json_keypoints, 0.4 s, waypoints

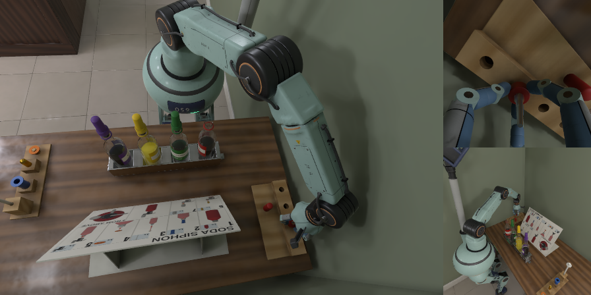R 540 323 52, 0 0 -100, -97 -25 0, 25, tips 0 -18 146, 20 12 146, -17 10 146. Base. Camera 613 -6 811, -43 15 -89, 12 99 10
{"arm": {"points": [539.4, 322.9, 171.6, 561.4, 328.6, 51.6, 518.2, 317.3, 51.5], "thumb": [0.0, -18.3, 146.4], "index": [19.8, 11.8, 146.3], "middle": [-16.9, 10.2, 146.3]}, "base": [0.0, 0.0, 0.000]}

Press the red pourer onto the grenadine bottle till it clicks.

{"arm": {"points": [525.0, 312.8, 211.5, 549.3, 322.1, 93.4, 521.3, 315.9, 90.7], "thumb": [0.0, -7.3, 141.4], "index": [5.8, 3.8, 139.3], "middle": [-4.9, 2.2, 139.3]}, "base": [-0.1, 0.0, 0.000]}
